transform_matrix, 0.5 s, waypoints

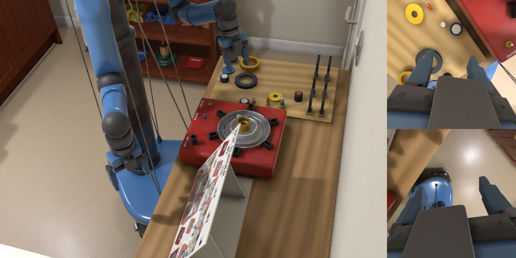R 403 -487 146, 4 -3 -100, -34 -94 2, 94. L 400 124 172, 25 -7 -97, -49 -87 -7, 62. Base. Camera 1166 -1031 1259, -46 52 -71, 80 60 -8
right matrix: 0.940 -0.339 0.038 0.403 -0.338 -0.940 -0.033 -0.487 0.047 0.018 -0.999 0.146; gripper: 0.094
left matrix: 0.832 -0.494 0.250 0.400 -0.494 -0.867 -0.069 0.124 0.251 -0.066 -0.966 0.172; gripper: 0.062
base: 0.000 0.000 0.000

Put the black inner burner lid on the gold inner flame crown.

right matrix: 0.940 -0.339 0.039 0.402 -0.338 -0.940 -0.035 -0.487 0.048 0.019 -0.999 0.146
left matrix: 0.866 -0.499 0.047 0.310 -0.501 -0.862 0.083 0.237 -0.001 -0.095 -0.995 0.140
